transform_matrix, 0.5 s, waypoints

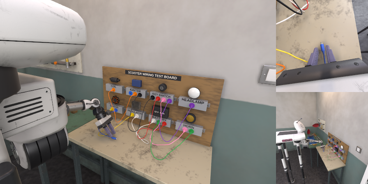R 697 139 37, 8 -57 -82, -99 -13 0, 26. Base. Camera 84 -361 563, 84 44 -30, 47 -88 3
matrix: 0.110 -0.991 0.076 0.697 -0.812 -0.134 -0.568 0.139 0.573 0.001 -0.820 0.037; gripper: 0.026
base: 0.000 0.000 0.000

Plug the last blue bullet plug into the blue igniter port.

matrix: 0.117 -0.990 0.081 0.698 -0.812 -0.142 -0.566 0.134 0.572 0.001 -0.820 0.017; gripper: 0.000
